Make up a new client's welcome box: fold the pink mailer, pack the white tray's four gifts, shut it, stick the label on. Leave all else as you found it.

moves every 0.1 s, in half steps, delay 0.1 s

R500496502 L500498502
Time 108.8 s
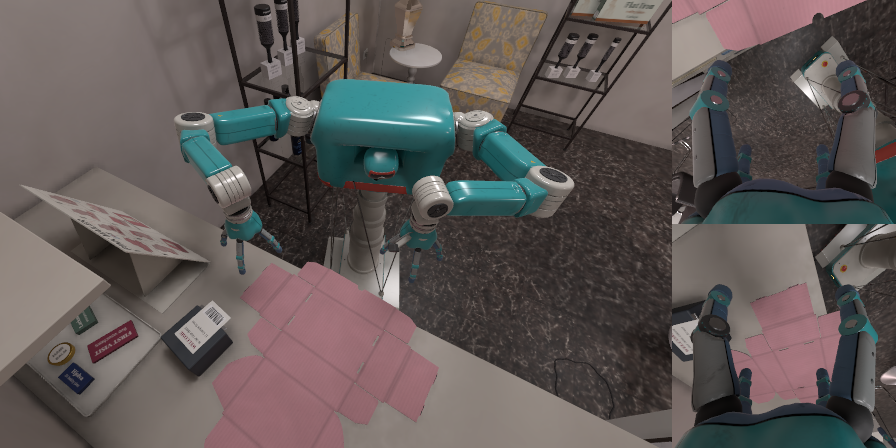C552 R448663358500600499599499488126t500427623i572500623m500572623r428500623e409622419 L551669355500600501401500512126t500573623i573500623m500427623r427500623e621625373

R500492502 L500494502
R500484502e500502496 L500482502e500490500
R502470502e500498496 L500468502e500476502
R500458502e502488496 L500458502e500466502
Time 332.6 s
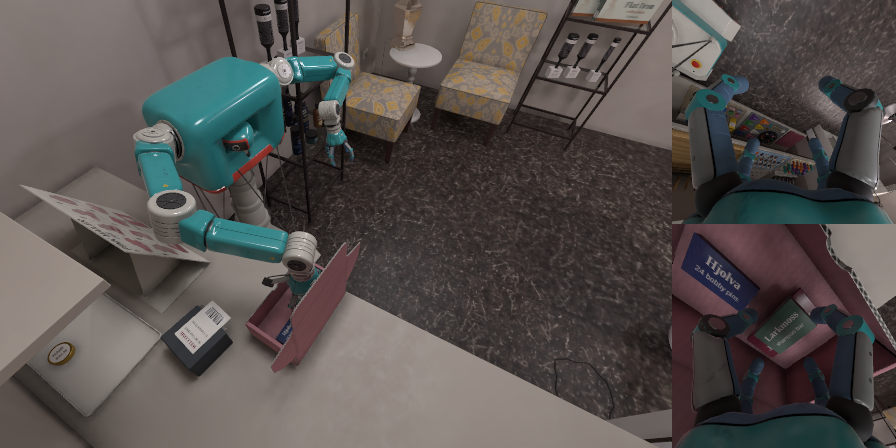C552 R483694340500600500553500585075t500456623i545500623m500544623r455500623e412631355 L507717511522597488551500586096t500554623i555500623m500445623r445500623e506657589

R460432481500530500500t500502500i498500500m500499500r502500500e461458488
R439454471500546500500t500504500i494500500m500495500r505500500
R426472464502558500500t500499500i501500500m500502500r499500500
R420482461502562500500t500499500i501500500r499500500
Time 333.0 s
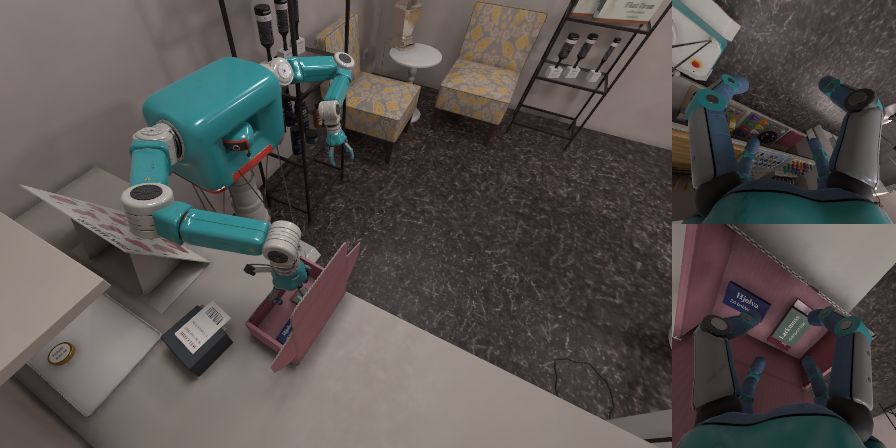C552 R473680336500600500573500569068t500459623i541500623m500540623r459500623e404623353 L507717512521597487551500586096t500554623i555500623m500445623r445500623e506657589

R418484461500564500500
R420484463500562500500m500501500
R420482463500562500500e435482491
R418484461500562502500
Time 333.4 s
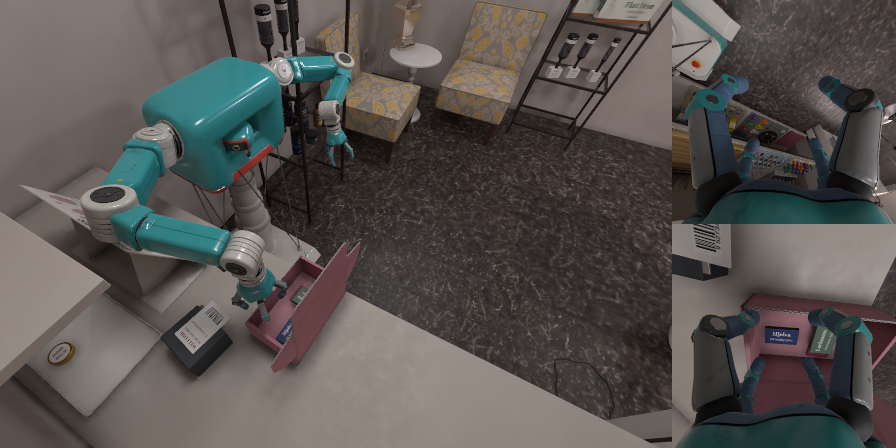C552 R456677327501600500596499528071t500458623i542500623m500543623r458500623e388620348 L507717512522597488551500586096t500554623i555500623m500445623r445500623e506657589

R416484463500560502500
R409490466500558500500
R405494469500554500500
R404500473500546500500
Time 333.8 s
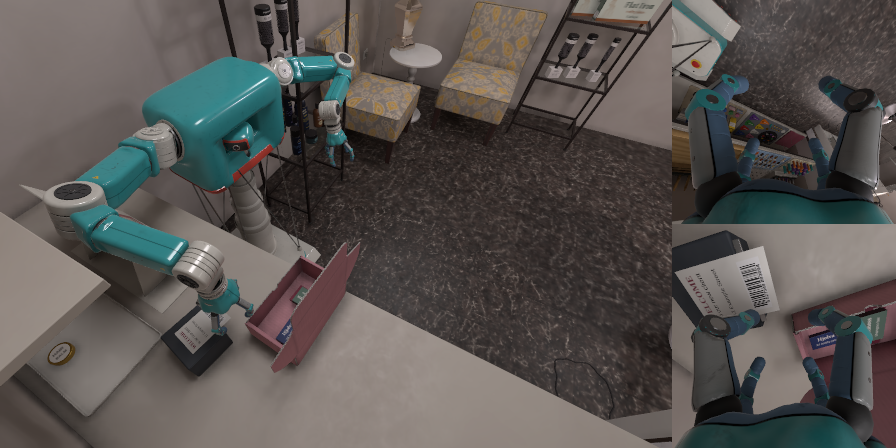C552 R438675319501600500599499484071t500458623i542500623m500543623r457500623e372617348 L507717511522597488551500586096t500554623i555500623m500445623r445500623e506657589

R404504477500542500500
R405506482502536500500
R405508486502534500500
R405510486500534502500
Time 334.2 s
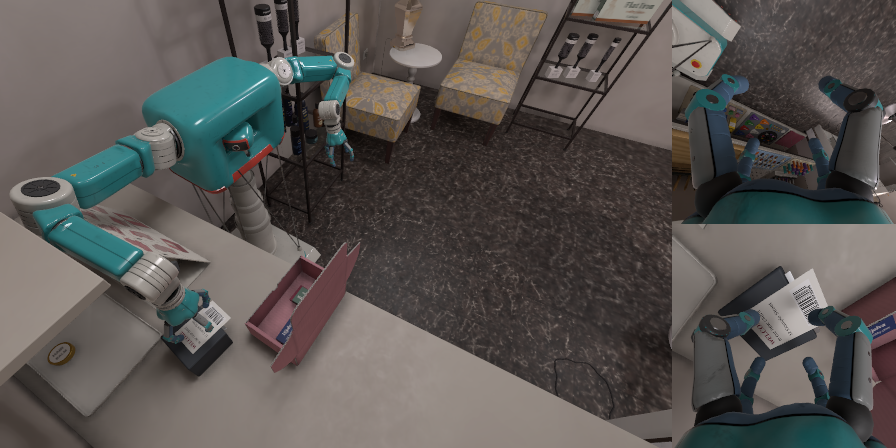C552 R417676314501600501590500455071t500458623i542500623m500543623r457500623e356617350 L507717511522597488551500586096t500554623i555500623m500445623r445500623e506657589

R405510484500532502500
R403510483500532500500
R403512483500534500500
R405516484500532500500
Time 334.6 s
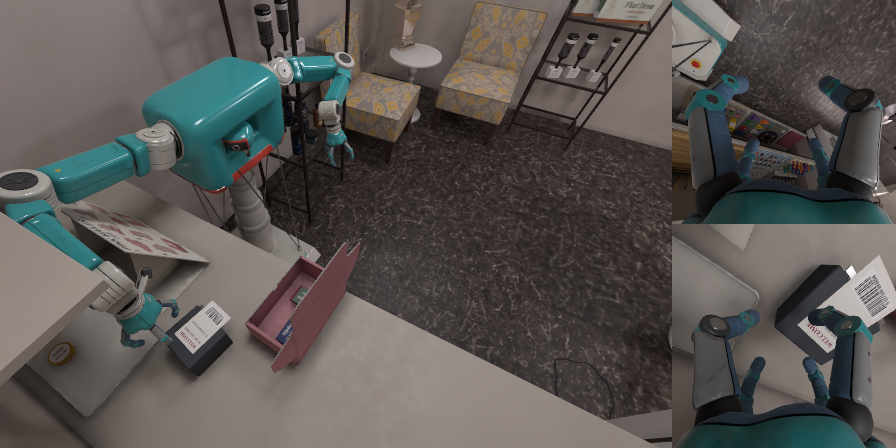C552 R396679310500600500576500435071t500458623i542500623m500543623r457500623e342617355 L507717511522597488551500586096t500554623i555500623m500445623r445500623e506657589

R407522482500532500500
R410526480500532500500
R410528480500532500500
R409530484500532500500
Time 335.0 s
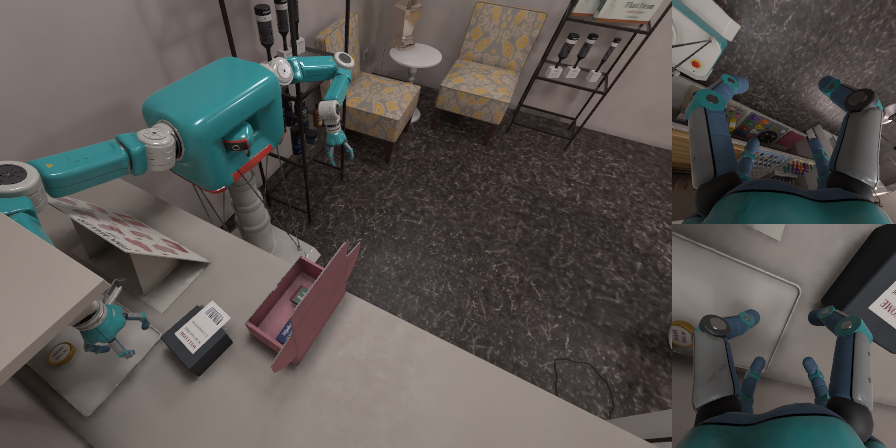C552 R377684306501600500558500418071t500458623i542500623m500543623r457500623e332616360 L507717511522597488551500586096t500554623i555500623m500445623r445500623e506657589

R409532488500532502500e474504517
R408532494500532502500
R410532498500532500500
R407526502500532500500
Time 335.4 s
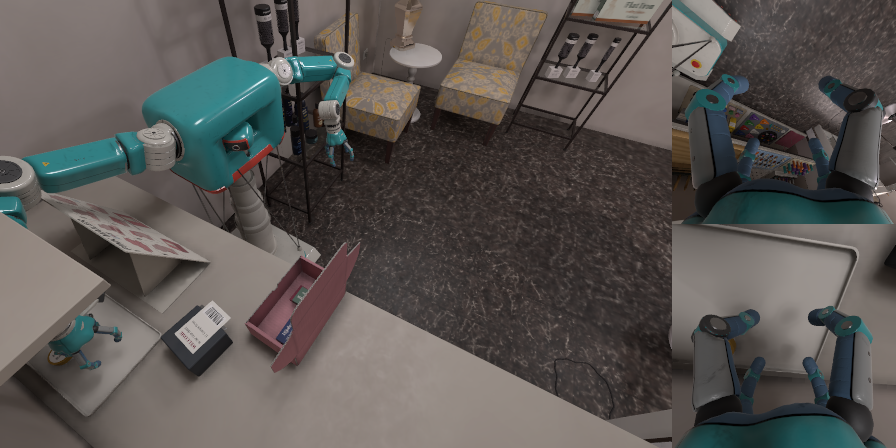C552 R357692303500600501537501407071t500458623i542500623m500543623r457500623e326616365 L507717511522597488551500586096t500554623i555500623m500445623r445500623e506657589

R409518502500530500500
R409512502500530500500
R415506501500530500500
R430502500500524502500
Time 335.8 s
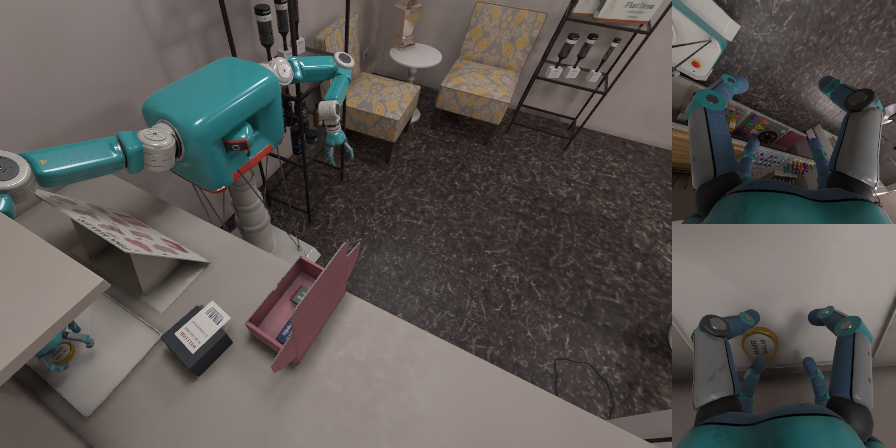C552 R338696303501600501514501401071t500458623i542500623m500543623r457500623e322616369 L507717512522597488551500586096t500554623i555500623m500445623r445500623e506657589

R448500500500518502500
R472498501
R490498501
hold
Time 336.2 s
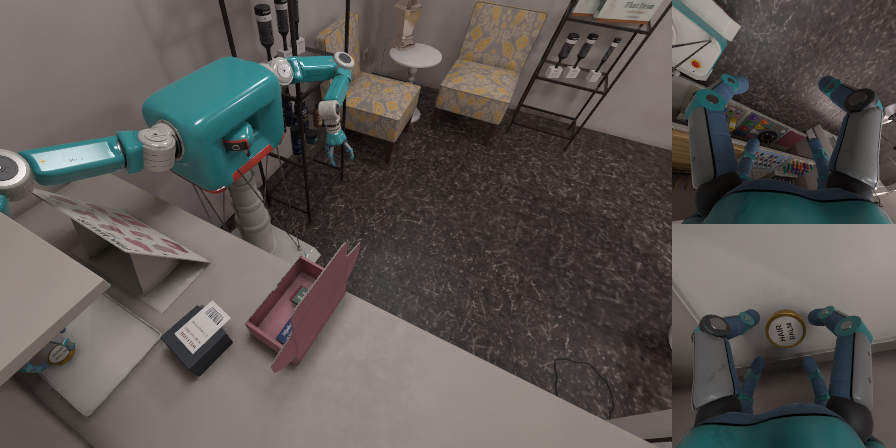C552 R328696303500600501503501400071t500458623i542500623m500543623r457500623e321615370 L507717512522597488551500586096t500554623i555500623m500445623r445500623e506657589

hold
hold
hold
R502498500
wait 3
R500518500i499500500m500499500r501500500
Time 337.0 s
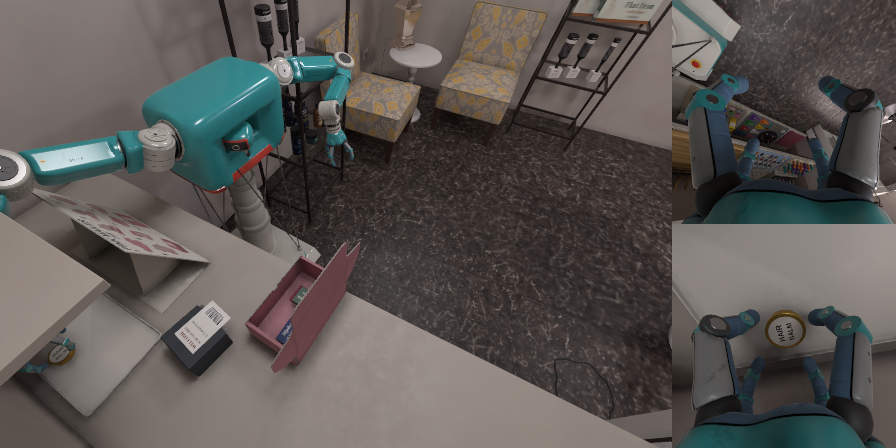C552 R329696303500600501503501400071t500458623i542500623m500543623r457500623e321615370 L507717512522597488551500586096t500554623i555500623m500445623r445500623e506657589

R500538500
R498542502
R498532502
R500518502
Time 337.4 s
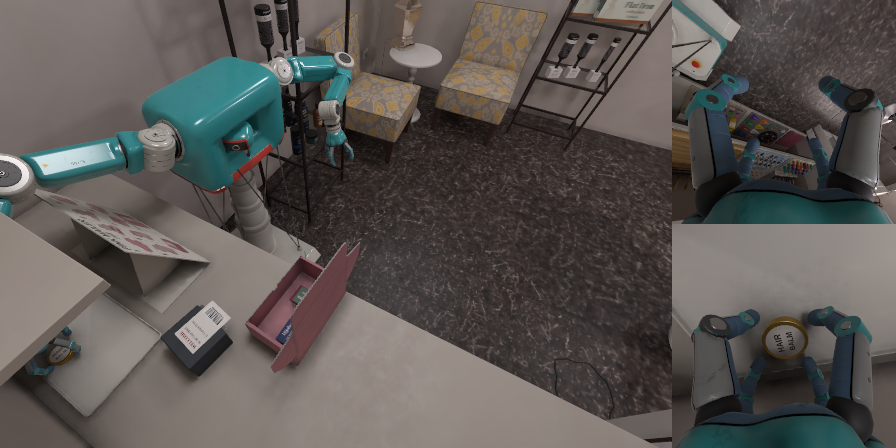C552 R329703303500600501503501400071t500458623i542500623m500542623r458500623e323617368 L507717511522597488551500586096t500554623i555500623m500445623r445500623e506657589

hold
hold
Rt500504500i496500500m500496500r504500500
Rt500512500i488500500m500488500r512500500
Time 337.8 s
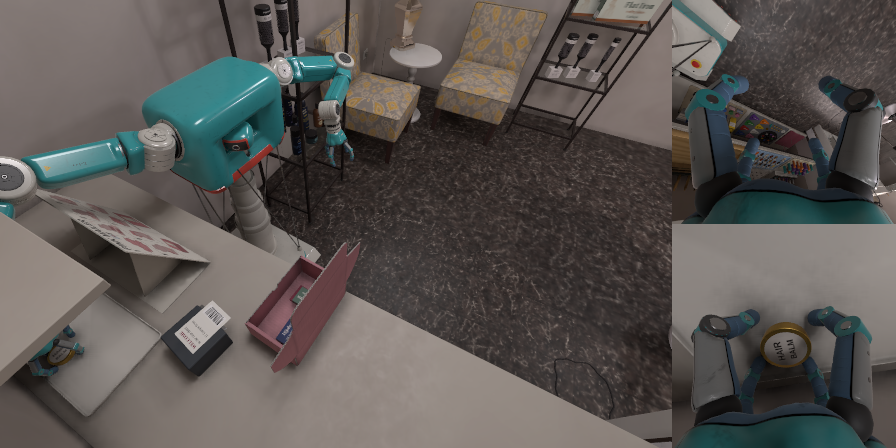C552 R329706303500600501503501400070t500458623i541500623m500542623r458500623e323617367 L507717512522597488551500586096t500554623i555500623m500445623r445500623e506657589

Ri488500500r512500500
Rt500512500i488500500m500488500r512500500
Rt500508500i495500500m500491500r506500500
Rt500502499i495500498m500494498r506500498
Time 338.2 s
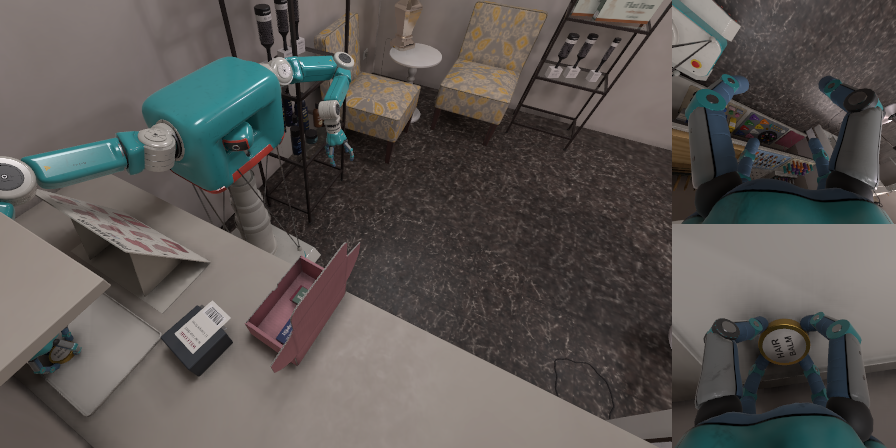C552 R329705303500600501503501400051t500469624i532500624m500533624r467500624e323617367 L507717512522597488551500586096t500554623i555500623m500445623r445500623e506657589

Rt500506497i489500496m500489496r511500496
Rt500509497i486500495m500486495r515500495
Rt500509497r514500495
hold
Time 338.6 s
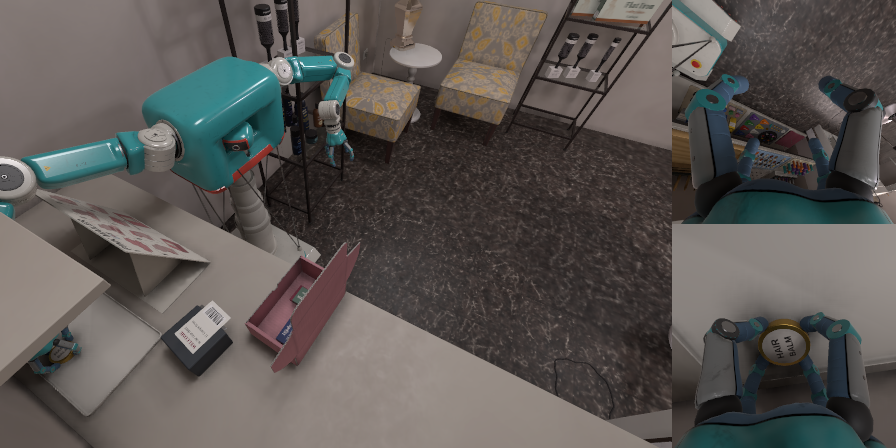C552 R329706303500600501503501400050t500469623i532500623m500532623r468500623e323617367 L507717512522597488551500586096t500554623i555500623m500445623r445500623e506657589

hold
R500474500
R504452500
R528452501500490500500e484498516
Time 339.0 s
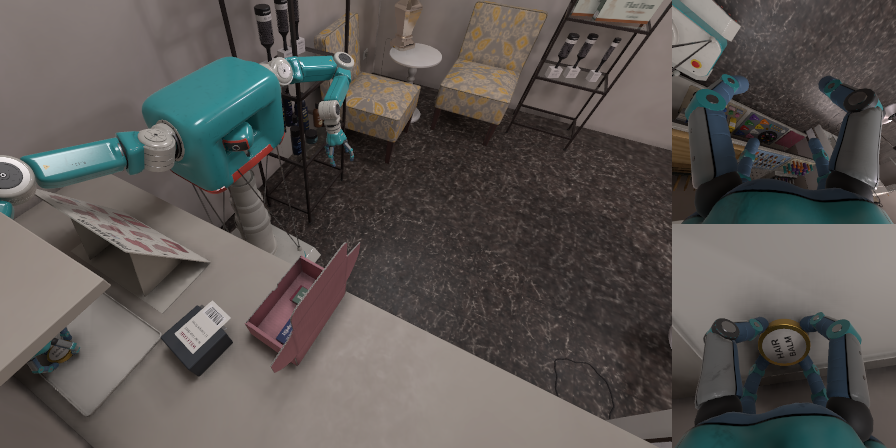C552 R329702303500600501503501400050t500469623i532500623m500532623r468500623e323617367 L507717511522597488551500586096t500554623i555500623m500445623r445500623e506657589

R559462498500480500500
R583474497500472498500
R593482498500468500500
R597480499500466500500
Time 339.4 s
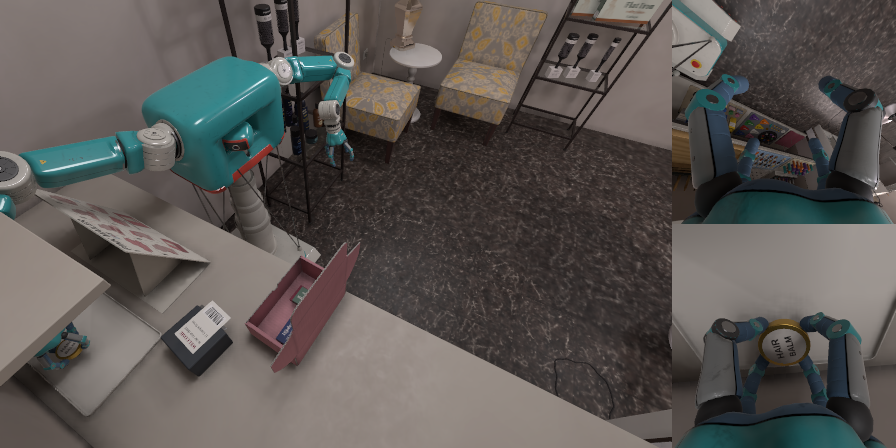C552 R342695303500600501519501402050t500469623i532500623m500532623r468500623e322616369 L507717511522597488551500586096t500554623i555500623m500445623r445500623e506657589

R595474500500466500500
R592468502500468498500
R592464504500468498500
R590462508500468500500
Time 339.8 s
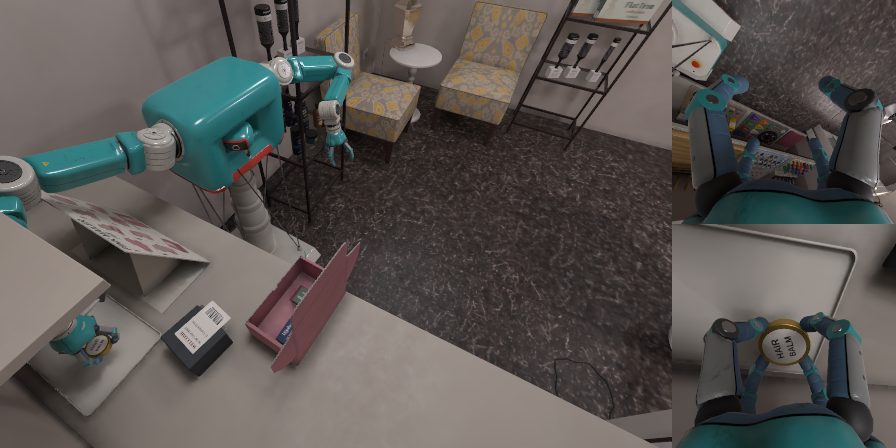C552 R363690303500600501543500410050t500469623i532500623m500532623r468500623e327616364 L507717512522597488551500586096t500554623i555500623m500445623r445500623e506657589

R591462514500468500500
R591464518500468500500
R590468522500468498500
R590474522500468498500
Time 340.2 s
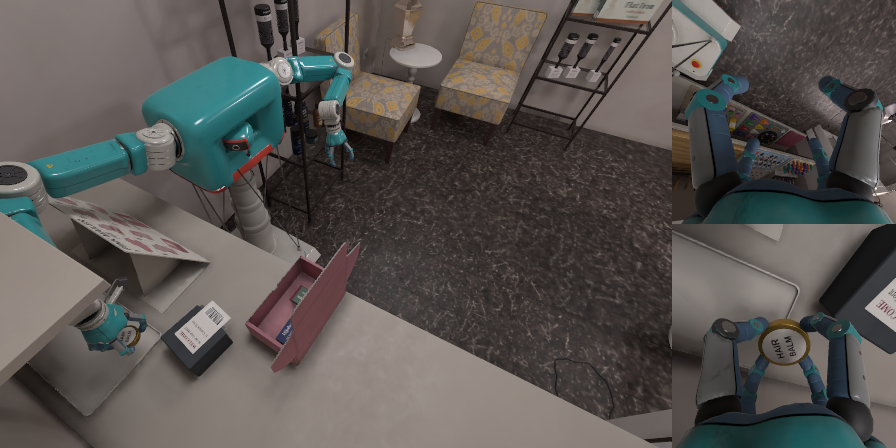C552 R382682307500600500563500422050t500469623i532500623m500532623r468500623e333616360 L507717512522597488551500586096t500554623i555500623m500445623r445500623e506657589

R592476520500468500500
R595480518500466500500
R595484516500466500500
R595484516500466500500
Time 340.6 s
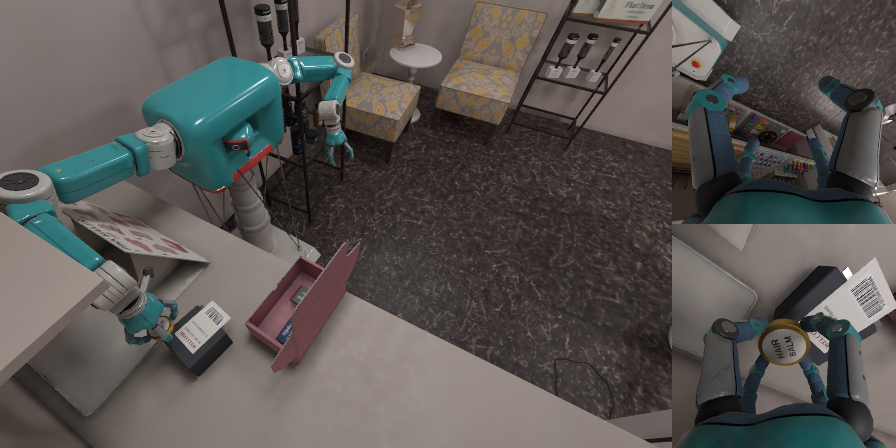C552 R403678311500600500580500441050t500469623i532500623m500532623r468500623e342616355 L507717511522597488551500586096t500554623i555500623m500445623r445500623e506657589

R593484516500468498500
R595486518500466498500e572496482
R595488516500466500500
R597488517498466500500
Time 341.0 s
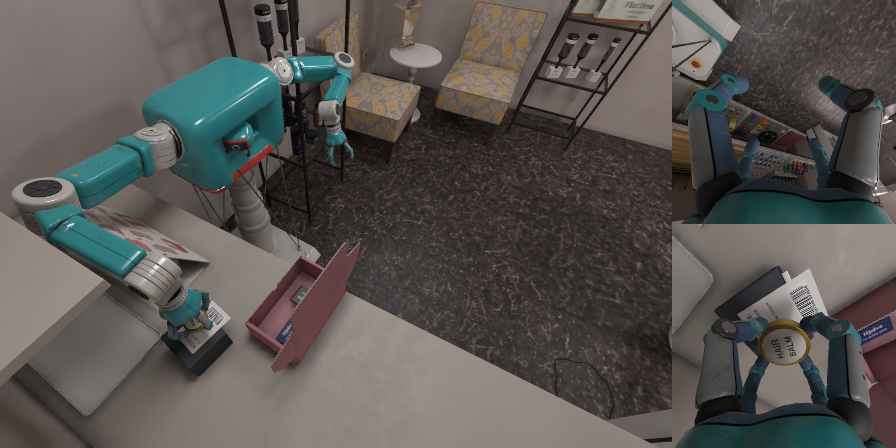C552 R423675315500600501593500463050t500469623i532500623m500532623r468500623e357617350 L507717511522597488551500586096t500554623i555500623m500445623r445500623e506657589

R599494517500466500500
R599500517500466498500
R601506517500464498500
R601510515498464500500
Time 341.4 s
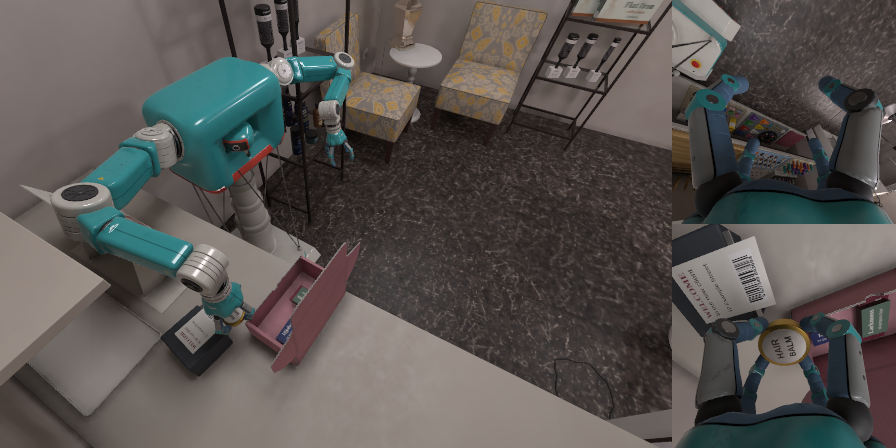C552 R445675319501600501599500487050t500469623i532500623m500532623r468500623e376618348 L507717511522597488551500586096t500554623i555500623m500445623r445500623e506657589

R603514513498464500500e605518514
R603520513500464500500e608520524
R595526512500466498500
R565546511498476498500
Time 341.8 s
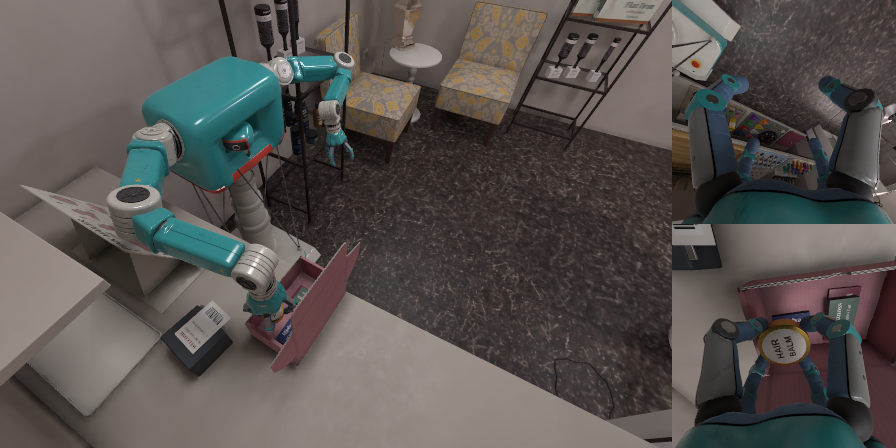C552 R467679322500600501599500515050t500469623i532500623m500532623r468500623e398622351 L507717511522597488551500586096t500554623i555500623m500445623r445500623e506657589

R534568506498488500500
R512578501
R502574500
R498556500500500498500
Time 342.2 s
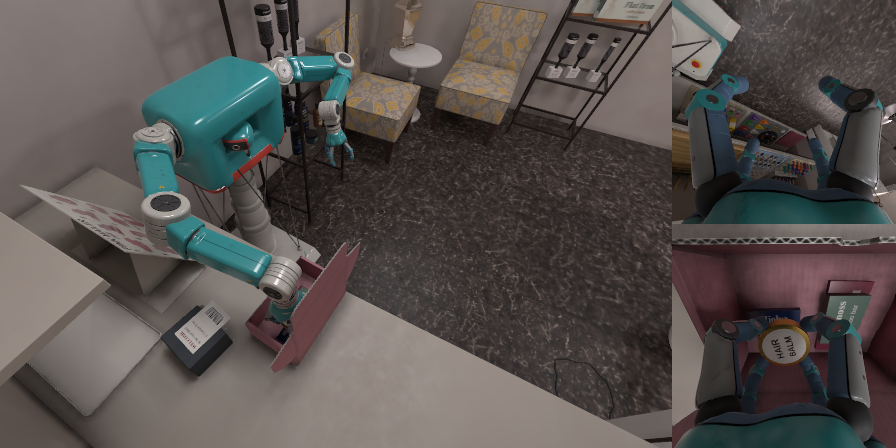C552 R474692323500600500597500523050t500469623i532500623m500532623r468500623e409631354 L507717511522597488551500586096t500554623i555500623m500445623r445500623e506657589

R498540502t500506498i490500497m500490497r510500497
R498518500t500502499i496500499m500497499r503500499
Rt500499500i501500500m500501500r499500500
Rt500498500i502500500m500502500r498500500
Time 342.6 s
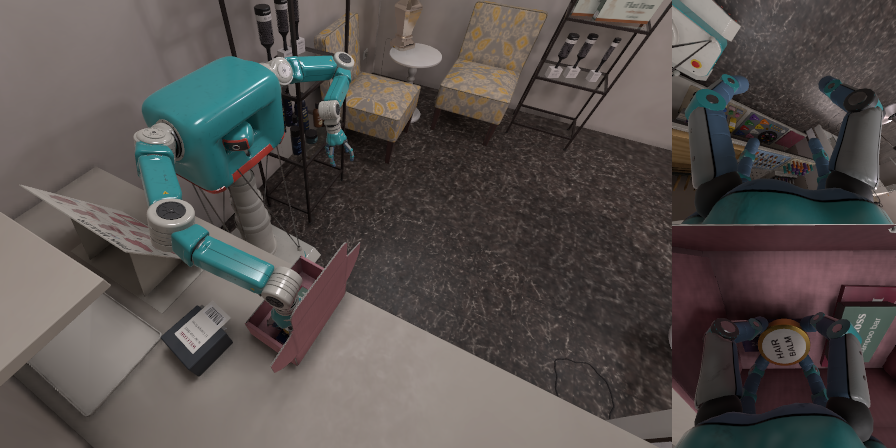C552 R474702323501600501597499523051t500468623i532500623m500533623r467500623e409636354 L507717511522597488551500586096t500554623i555500623m500445623r445500623e506657589

Rt500497500i503500500m500503500r497500500
Rt500497500i503500500
R500496502r498500500
hold
R500492502t500499500i501500500
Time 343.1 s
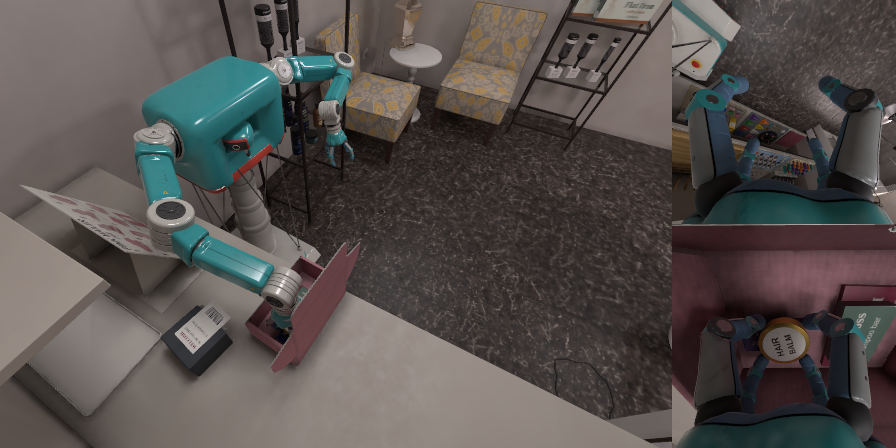C552 R474702323501600501597499523058t500464623i536500623m500536623r464500623e409636354 L507717511522597488551500586096t500554623i555500623m500445623r445500623e506657589

R498474502
R498450500
R498428500e500462502
R498418504500504500500t500504500i496500500m500496500r504500500e494454503
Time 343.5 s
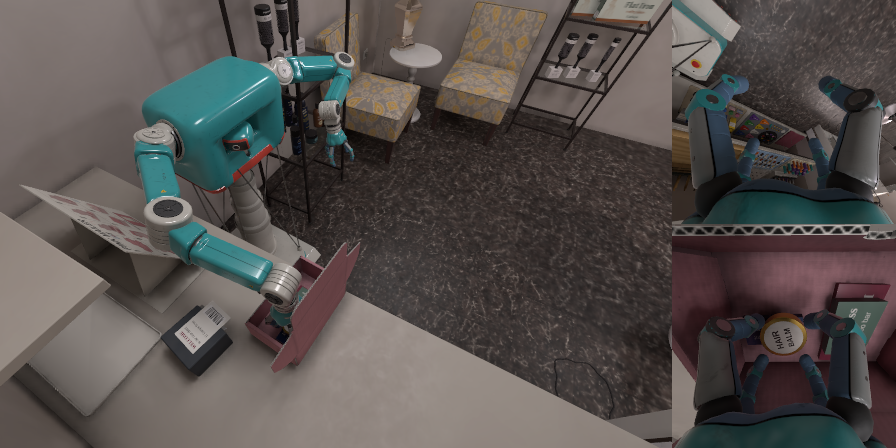C552 R474697323501600501597499523059t500464623i536500623m500536623r464500623e409633353 L507717511522597488551500586096t500554623i555500623m500445623r445500623e506657589

R490432519500522502500i495500500m500495500r505500500e480458498
R480454536500544502500t500504500i495500500r505500500e465464490
R473478545500556504500t500501500i499500500m500499500r501500500e461474488
R472492549502560504500t500505499i493500498m500494498r507500498e463480490
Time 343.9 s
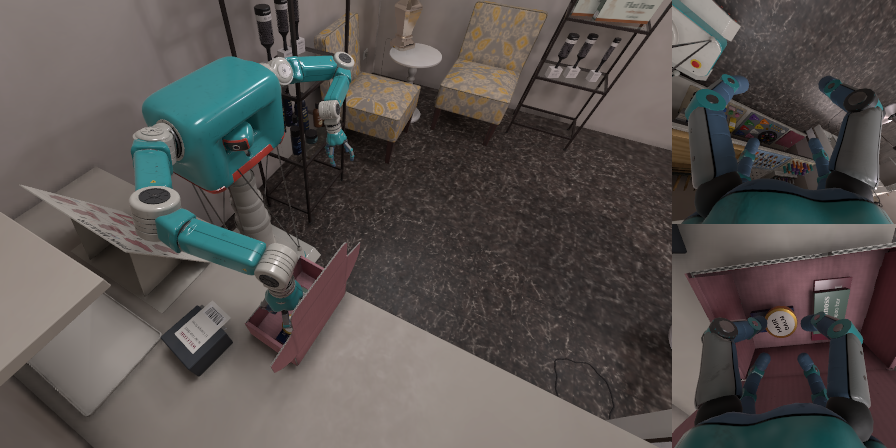C552 R472683327500600500600500507051t500467623i532500623m500532623r468500623e405624353 L507717511522597488551500586096t500554623i555500623m500445623r445500623e506657589

R474498551502562502500t500502500i498500500m500498500r502500500e467478492
R475498548502560502500t500502499i496500499m500496499r504500499
R480498540502550502500t500500501i501500501m500501501r499500501
R485498530500538502500t500502500i496500500m500497500r503500500
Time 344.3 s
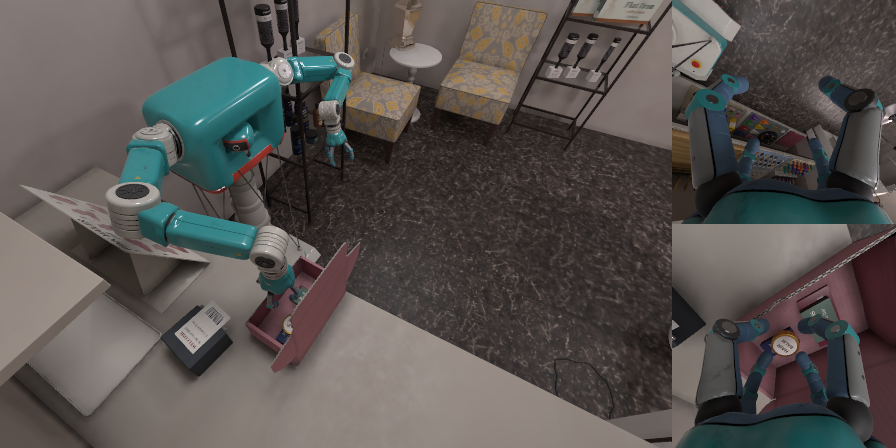C552 R467683337498600501593502464045t500470622i529500622m500529622r471500622e397620351 L507717511521597488551500586096t500554623i555500623m500445623r445500623e506657589

R490498517500522502500t500506499i492500498m500492498r508500498
Rt500499500i502500500m500501500r499500500
Ri504500501m500503501r496500501
hold
